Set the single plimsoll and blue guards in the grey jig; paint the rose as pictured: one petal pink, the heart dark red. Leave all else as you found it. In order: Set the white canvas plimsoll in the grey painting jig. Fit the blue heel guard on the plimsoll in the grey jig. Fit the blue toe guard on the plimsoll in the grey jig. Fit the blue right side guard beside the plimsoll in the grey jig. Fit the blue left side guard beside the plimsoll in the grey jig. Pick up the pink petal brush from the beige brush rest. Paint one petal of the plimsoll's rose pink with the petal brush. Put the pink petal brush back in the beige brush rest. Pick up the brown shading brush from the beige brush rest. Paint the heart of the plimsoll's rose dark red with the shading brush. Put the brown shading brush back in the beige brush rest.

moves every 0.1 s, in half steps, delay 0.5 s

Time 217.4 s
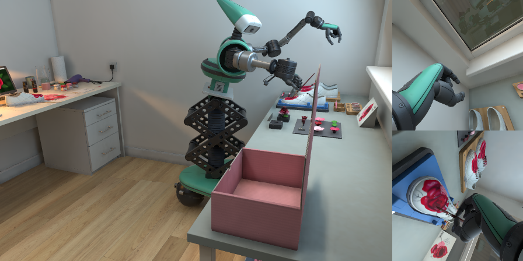C520 R655604715559552438560523577000t518535606i519553608m507544567r490542559l478541554e609561642 L716538757534594496407535511014t515473624i515433625m506457574r490460566l479461560e634552815

hold
R488488513
R479476524501500498500
R499458512503502497500
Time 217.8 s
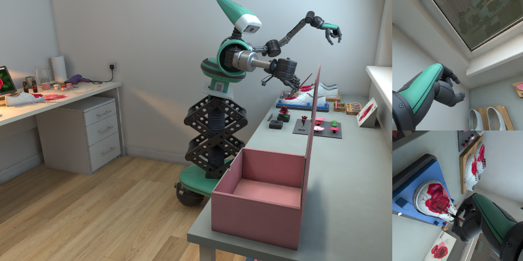C520 R652605716560552439559523578000t518535606i519553608m507544567r490542559l478541554e609561643 L716538757534594496407535511014t515473624i515433625m506457574r490460566l479461560e634552815

R532448488505506497500
R567450460509514498500
R591458439511520497500e474480464
R602470426517528492500t499504499i501496497e474488466
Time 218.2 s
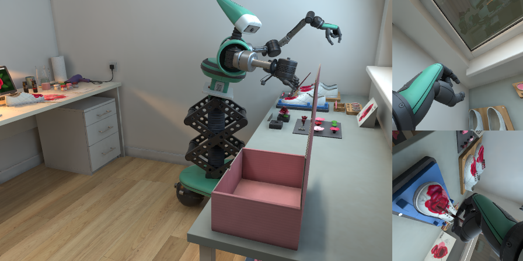C520 R651603718560552439559522578000t518535606i519553608m507544567r490542559l478541554e610561644 L716538757534594496407535511014t515473624i515433625m506457574r490460566l479461560e634552815

R601480421522534487500i501495497m500500499r500500499e478498474
R598492420527542484500t499505498m500500498l500500499e487510486
R596500420528546480500t500505498i501494496m500500497r500501498l500500498e497516497
R591510421527550476500r500501498l500501498e504522507
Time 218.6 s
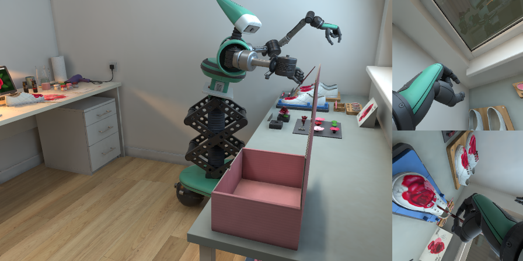C520 R659594713557554438565518574000t518535606i519553608m507544567r490542559l478541554e609558642 L716538757534594496407535511014t515473624i515433625m506457574r490460566l479461560e634552815

R586520424524550473500t501506497i502493495m500501498r499501498e512526518
R589528428520548472500l500501499e518528527
R595538430517544474500e525530538
R598544435514536477500e528530543
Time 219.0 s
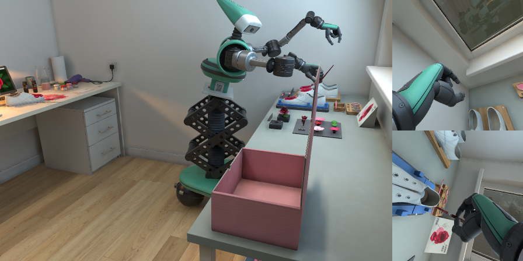C520 R680590697544560434583500556000t517535607i519553608m507544566r490542559l478541553e605557637 L716538757534594496407535511014t515473624i515433625m506457574r490460566l479461560e634552815

R594548442509526482500e527528546
R578548454504516486500e523524545
R560544468501510490500e518520540
R533540484e511518528
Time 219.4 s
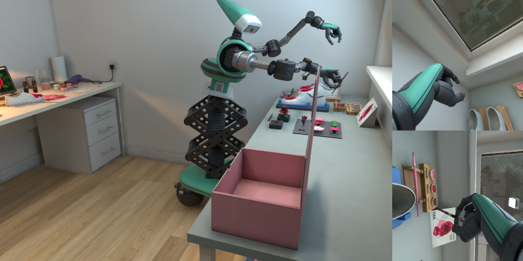C520 R699595680531565431595477521000t518535606i521552608m507545563r490543557l478542551e607561640 L716538757534594496407535511014t515473624i515433625m506457574r490460566l479461560e634552815

R514536495
R504532501501498498500t501505498i499495496m500500499r500500499
R499532502t500503499i498496498m500499500
R499528502t500502499i498497498m500499502r500499501l501499501
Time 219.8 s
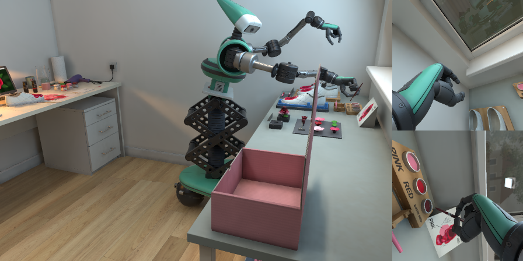C520 R717605669525566429594467502000t518535606i522552608m507545563r489543557l478542551e613567650 L716538757534594496407535511014t515473624i515433625m506457574r490460566l479461560e634552815

R500524500m500499503r500499502l501499502
R498516499t501503499r500499503
Rm500500502l501499502
hold
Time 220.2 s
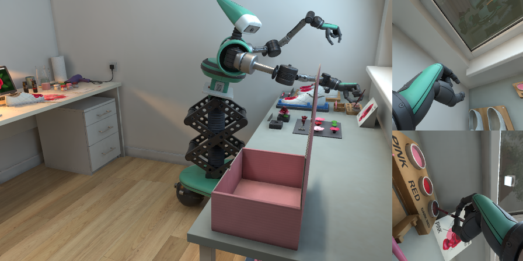C520 R720612667526566429594465501000t518535606i521552608m507545563r489543556l478542551e614570654 L716538757534594496407535511014t515473624i515433625m506457574r490460566l479461560e634552815

hold
hold
hold
R502498501
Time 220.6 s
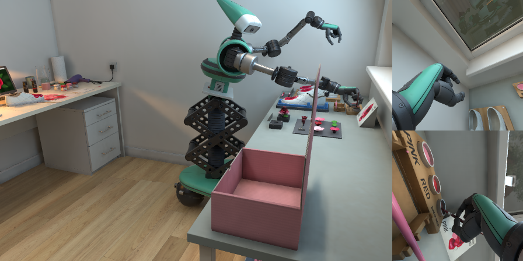C520 R720616667526566429594465502000t518535607i519552608m507544566r490542559l478541553e614572655 L716538757534594496407535511014t515473624i515433625m506457574r490460566l479461560e634552815

hold
hold
hold
R498478499
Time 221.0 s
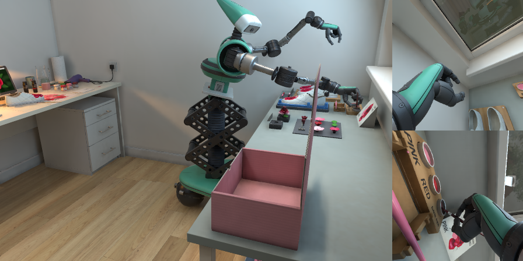C520 R720616667526566429594465502000t518535607i519552608m507544566r490542559l479540554e614572655 L716538757534594496407535511014t515473624i515433625m506457574r490460566l479461560e634552815

R494456500
R479440509499500502500
R459438522497496503500e492470469
R435438541496490507500t500503499
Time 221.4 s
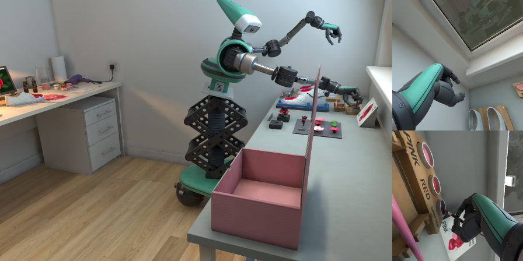C520 R720616667526566429594465502000t518535607i519552608m507544566r490542559l479540554e614572655 L716538757534594496407535511014t515473624i515433625m506457574r490460566l479461560e634552815

R415444556492482514500t500504498i501496497
R404452566488474522500i501495497m500500499r500500499l500501499
R403458571485466527500t500505498m500500498r500501498e481470468
R408466575480460530500t500506498i501494497l500501498e489466479
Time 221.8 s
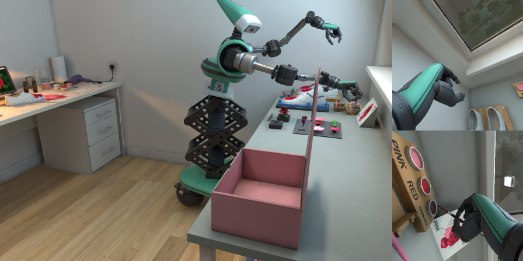C520 R717607669526566429594465502000t518535607i519552608m507544566r490542559l479540554e613570652 L716538757534594496407535511014t515473624i515433625m506457574r490460566l479461560e634552815

R414474576475456531500t500506497i501494496m500501498r500501498e495470488
R413484578473456530500r500501498e501476496
R411490580472456528500m500501498l500500499e507478506
R406498583471458523500e514484516
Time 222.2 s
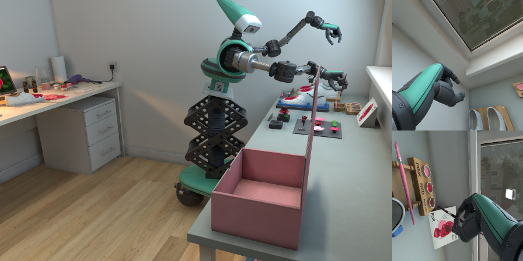C520 R700596681530564430595476519000t518535607i519552608m507544566r490542559l478541553e609564644 L716538757534594496407535511014t515473624i515433625m506457574r490460566l479461560e634552815

R403504584473464518500e522488526
R400516579477470515500e527498538
R403524571483476510500e528504543
R414532560488484507500
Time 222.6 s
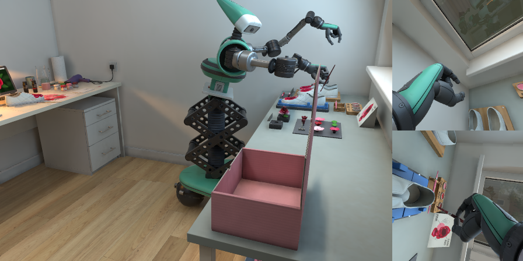C520 R682591697540559430587501550000t518535607i519552608m507545564r490543557l478541552e608558640 L716538757534594496407535511014t515473624i515433625m506457574r490460566l479461560e634552815

R430534548490490506500
R451532528
R472528513
R487518503t500505498i501495497
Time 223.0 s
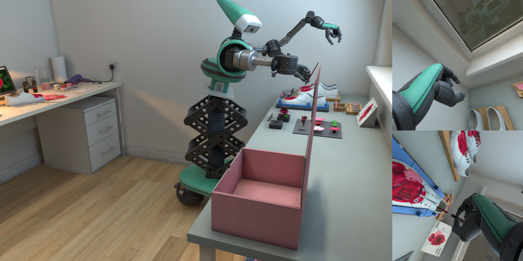C520 R662592714551551431570521568000t518535607i519552608m507545563r490543556l478541551e612556645 L716538757534594496407535511014t515473624i515433625m506457574r490460566l479461560e634552815

Rt500503499i501497498m500499501r500500501
Rm500499503r500499502l501500502
Rl501499502
R500500500m500500503r500499502l501499502
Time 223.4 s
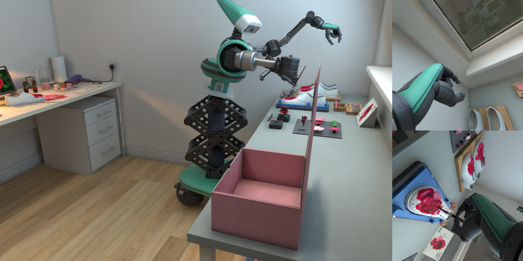C520 R649599722554549432565527571000t518535607i519552608m507545563r490543556l478541551e616559654 L716538757534594496407535511014t515473624i515433625m506457574r490460566l479461560e634552815

R508508492
R515514481502498501500
R516516477
R513514481
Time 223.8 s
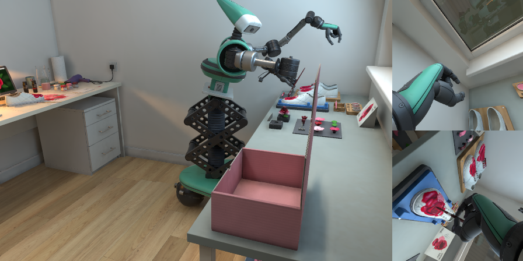C520 R648600722554549432565527571000t518535607i519552608m507544564r490543557l478541552e617560655 L716538757534594496407535511014t515473624i515433625m506457574r490460566l479461560e634552815

R511510489
R510508492
R514504493
R520498493
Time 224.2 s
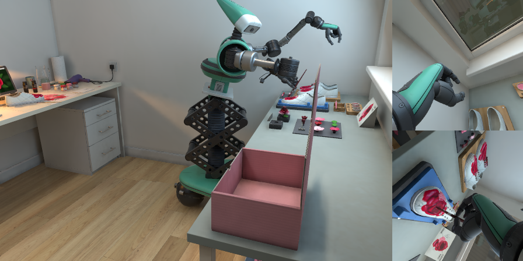C520 R650602720554550432564527572000t518535607i519552608m507544566r490542559l479540553e615561652 L716538757534594496407535511014t515473624i515433625m506457574r490460566l479461560e634552815

R520494493
R519496492500502500500
R517496492
R516494494e501488498
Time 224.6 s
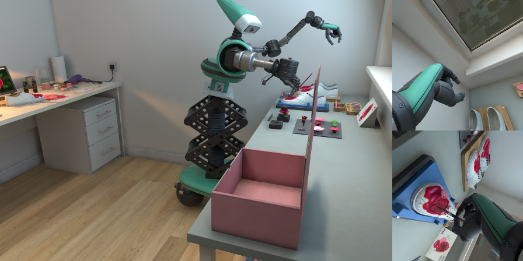C520 R653605717554550432564527572000t517535607i519553608m507545566r490542559l479540553e613561649 L716538757534594496407535511014t515473624i515433625m506457574r490460566l479461560e634552815

hold
R504498499
hold
hold
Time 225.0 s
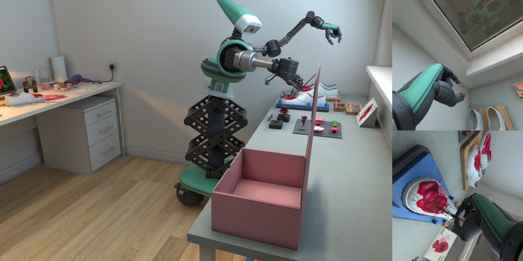C520 R657604716554550432565527571000t517535607i519553608m507545566r490542559l479540553e613561648 L716538757534594496407535511014t515473624i515433625m506457574r490460566l479461560e634552815

R499498502498502499500
R498498501496502499500
R491500504
R483504508
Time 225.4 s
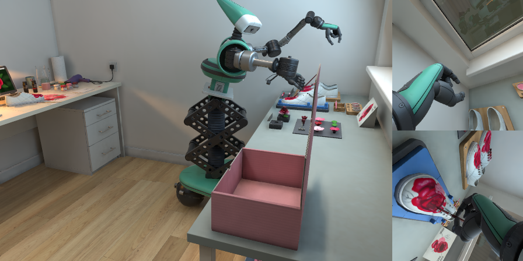C520 R659604715554550432565527571000t517535607i519553608m507545566r490542559l479540553e613559647 L716538757534594496407535511014t515473624i515433625m506457574r490460566l479461560e634552815

R479504509
R480504507
R480504507
R482504506
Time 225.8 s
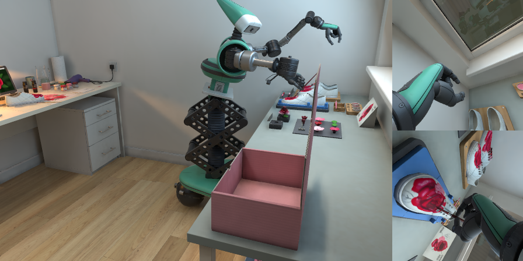C520 R659603715553548431566528570000t517535607i519553608m507545566r490542559l479540553e613559648 L716538757534594496407535511014t515473624i515433625m506457574r490460566l479461560e634552815

R493502504500502500500
R503498503498504501500
R511496499498504501500
R516496496
